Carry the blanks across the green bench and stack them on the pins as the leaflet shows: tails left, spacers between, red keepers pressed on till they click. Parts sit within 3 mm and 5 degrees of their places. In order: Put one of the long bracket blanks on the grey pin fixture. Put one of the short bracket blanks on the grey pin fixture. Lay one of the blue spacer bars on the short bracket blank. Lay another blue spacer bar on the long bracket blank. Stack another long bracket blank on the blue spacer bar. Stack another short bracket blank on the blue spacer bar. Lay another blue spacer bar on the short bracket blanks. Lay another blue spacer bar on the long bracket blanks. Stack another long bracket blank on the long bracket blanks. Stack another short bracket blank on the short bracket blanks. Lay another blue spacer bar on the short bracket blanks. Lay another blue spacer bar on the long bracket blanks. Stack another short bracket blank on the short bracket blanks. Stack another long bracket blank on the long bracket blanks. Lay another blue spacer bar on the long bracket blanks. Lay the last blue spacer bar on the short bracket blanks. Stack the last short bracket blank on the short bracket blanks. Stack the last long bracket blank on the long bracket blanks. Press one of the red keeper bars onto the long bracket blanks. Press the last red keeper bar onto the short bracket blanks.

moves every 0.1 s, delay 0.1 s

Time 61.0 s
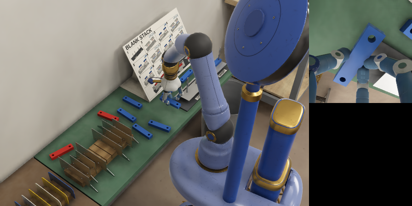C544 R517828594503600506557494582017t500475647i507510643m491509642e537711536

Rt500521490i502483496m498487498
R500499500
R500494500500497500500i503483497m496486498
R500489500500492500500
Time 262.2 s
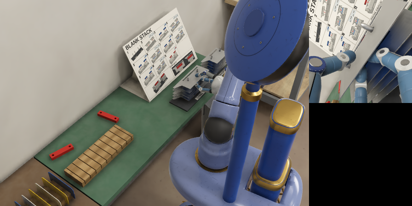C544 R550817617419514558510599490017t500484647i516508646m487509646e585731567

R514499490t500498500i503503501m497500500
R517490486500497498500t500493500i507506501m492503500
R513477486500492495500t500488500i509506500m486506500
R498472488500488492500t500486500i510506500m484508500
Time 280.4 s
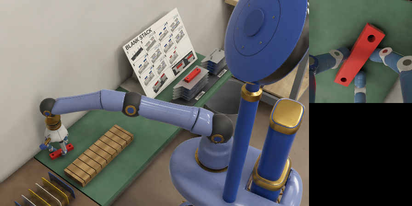C544 R397839530499600500440500580034t500474647i518512647m476514646e478769524

R500490500t500520491i479487487m522487489
R500481500t500529485i468480475m532482479
R500475500t500530483i469478473m527484480
R500474501t500532482i479478480m518484486
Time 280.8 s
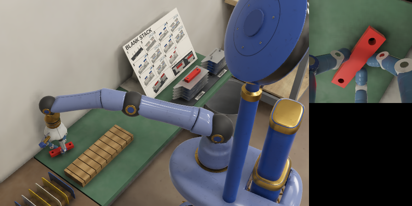C544 R397835530499600500440499580018t500476646i506511643m490510641e479768524

R501483500i485479485m518484486
Rt500530484i486478485m518484485
Ri486477484m518483484
Ri486476484
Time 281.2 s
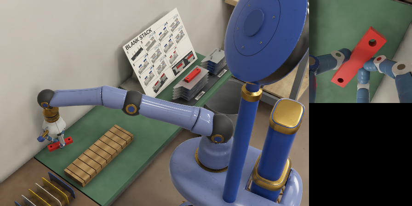C544 R397828530499600500440499580015t500477646i504511642m493510641e479766523

R500498500
R500488501500504500500t500530483i487475484
R502476502500508500500
R510466507500512500500i488474485m517482484
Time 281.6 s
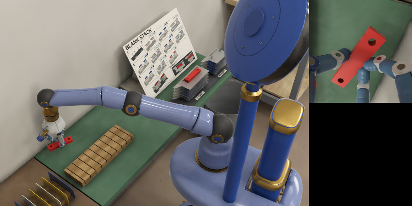C544 R397826530499600500441499581015t500476646i504510642m493510641e479767523

R520462515500516500500
R532470524500518500500i489474486
R541482529499518500500e538443524
R545489532499519499500t499531483i490473486m516482483
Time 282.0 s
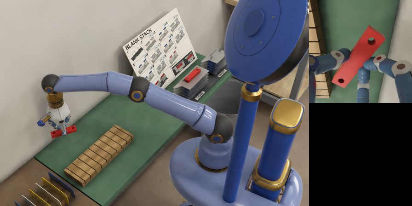C544 R405812536498600500461499592015t500476646i505510642m493510641e487749527

R546491533499519499500
R545492532499518499500i491473486
R545492533500518500500
R545493534500518500500t499531483i492472487
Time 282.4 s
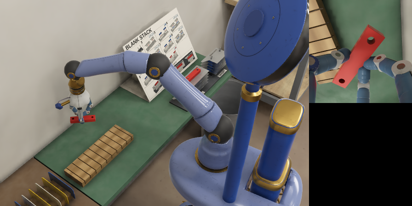C544 R427808552498600500491500600015t500476646i505510643m494510641e508727535

R545493533499518499500
R544493533499518499500t499531482i493472487
R544493533500519499500
R544494533500519499500t499532482m513482484
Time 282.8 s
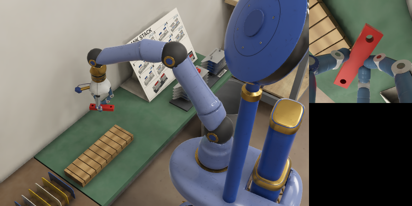C544 R444806565497600499516501599015t500476646i506509644m495510640e518720536

R545494533499518499500
R545494534499518500500
R544495533500518500500
R544495533500518499500t499532482i492473487m512481485
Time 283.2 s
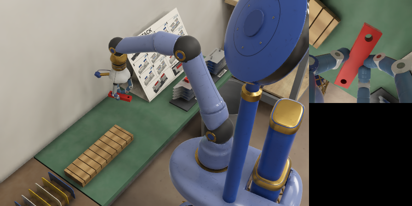C544 R464803579496600499543502590015t500475646i507509644m496509640e529714537

R544495533499519499500
R545495533500519499500
R545496533500518499500
R544496533500518500500t499532482i493474488m511480485
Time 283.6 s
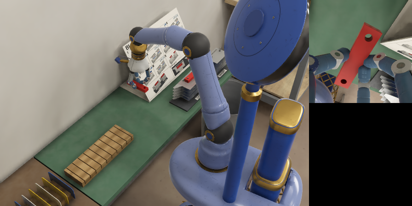C544 R486801596496600500569503572015t500475646i507508644m496509640e537712538

R544496534500518500500
R545496533500518500500
R545497533500518500500e511502513
R544497533500519499500i493475488m511479484
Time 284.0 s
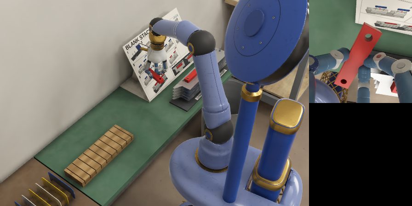C544 R503800609496600500584504554015t500475646i507508644m496509640e541712541

R544498533500519499500
R544498533500518500500
R545498533500518500500
R545498533500518500500i494476489m510478484
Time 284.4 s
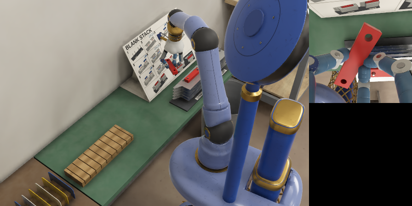C544 R522799623496600500596504528015t500475646i507508644m496509640e544714548

R544499533500518500500
R545499533500518500500
R545499533500519500500
R545499533500519500500
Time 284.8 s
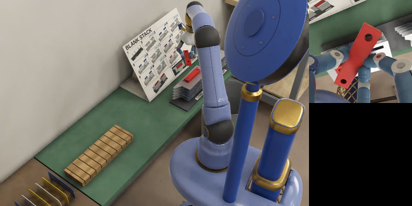C544 R542798638495600500600505501015t500475646i507508644m496509640e547719558

R545500533500518500500
R545500533500518500500
R544501533500518500500
R542506531501518500500t499533481m509477484
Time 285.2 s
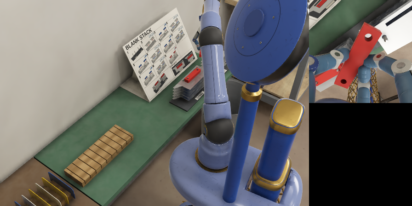C544 R561797652495600501596505473015t500475646i507508644m496509640e554730572

R538512528501517499500
R524518518500513500500
R510521508500509500500
R502513502501505500500
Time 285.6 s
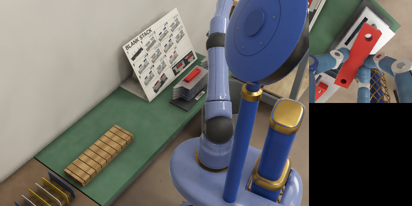C544 R577803664495600501586505449015t500475646i507508644m496509640e563746584

hold
hold
R499501499501504498500
R499502498502507497500
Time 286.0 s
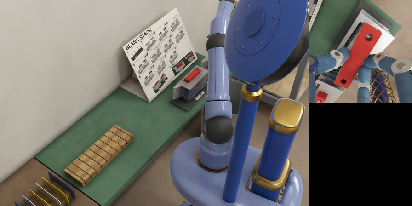C544 R577806664495600502585505447015t500475646i507508644m496509640e562746584

R499503497503509497500
R500504498503509497500
R500507499501505497500i494476490m508477485
R499510499500502499500
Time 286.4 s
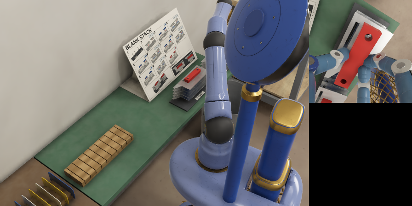C544 R577807663500600506577504437015t500475646i507508644m496509640e558741581

R499513499
R500512500
R500508500
hold
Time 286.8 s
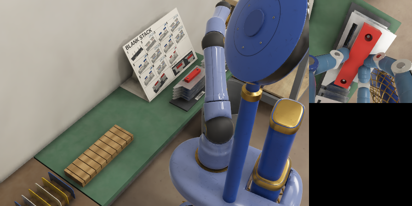C544 R577812663501600506576503435015t500475646i507508644m496509640e557742582

hold
hold
R500503500
R500507500
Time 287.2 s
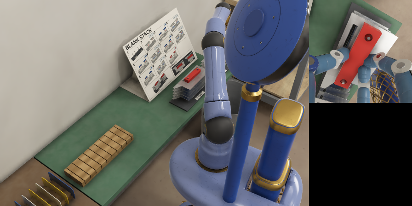C544 R577813663501600506576503435015t500475646i507508644m496509640e557742582

R500509500
R500511500
R500511500t500531483i475482476m515485486
R500511500
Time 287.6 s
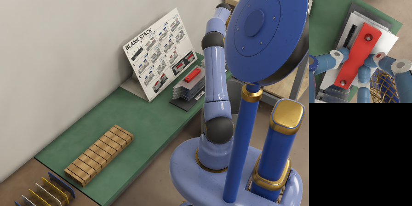C544 R577814663501600507576504435014t500475646i508508644m496509639e557742582

R500511500
R500509499
R500505499
R500501499
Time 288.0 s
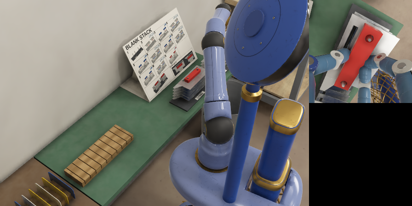C544 R577814664500600507576504436015t500476645i507509643m496510639e557742582

R501497499
R501495499
R501495499
hold
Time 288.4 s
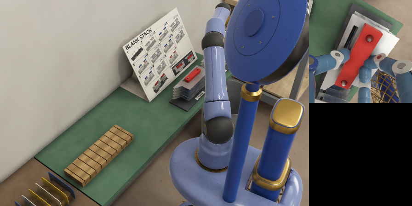C544 R577814664500600506576503436015t500476645i506509643m496510640e557742582

hold
R501495499t500516494i487489491m508492494
R501494499t500501500i499500500m501500500
R501494499t500499500i501500500m499500500
R500495499t500499499i501501499m499501500
R500497499t500499499i501501499m498501500
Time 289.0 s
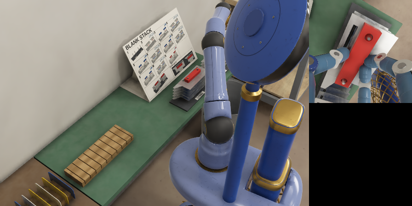C544 R577813664501600506576503436018t500473647i508510644m495511640e557742582

Rt500499499i501501499m498502500
Rt500492500i512505501m487505503
Rt500491500i516505502m483504505
Rt500494501i515504503m483503505
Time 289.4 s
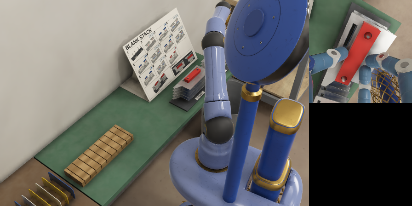C544 R577812663501600506576503435030t500468646i514513644m488513642e557742581

R500498500t500500501i509502502
R500488500t500503501i505501501m494501502
R500477498t500504500m496501501
R498469485
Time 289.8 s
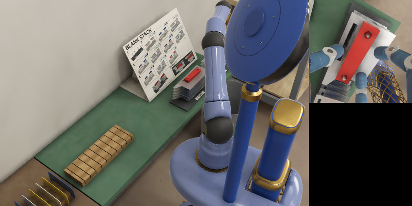C544 R577809663501600506576503435047t500466647i526516646m475515646e558740581

R496467471e496465472
R495470460
R494475455
R494479455
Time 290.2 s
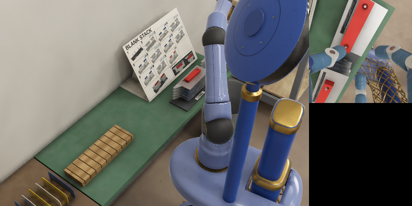C544 R576797652501600507576504435047t500468647i527516646m473516646e556728570

R495481460
R496486471
R497492482
R499497491
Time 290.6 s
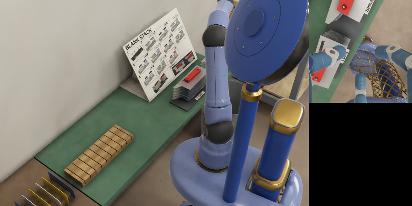C544 R574789636500600507576504435047t500468647i527516646m473516646e554716554

R500499497
hold
hold
hold
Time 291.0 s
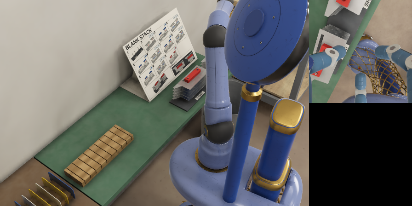C544 R574788634501600506576503435047t500468647i527516646m473516646e554715552

hold
hold
hold
hold
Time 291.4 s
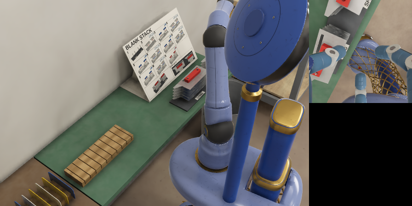C544 R574788634501600506576503435047t500468647i527516646m473516646e554715552

hold
hold
hold
hold
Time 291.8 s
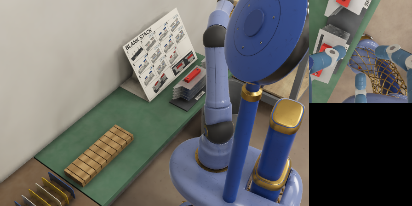C544 R574788634501600506576503435047t500468647i527516646m473516646e554715552

done
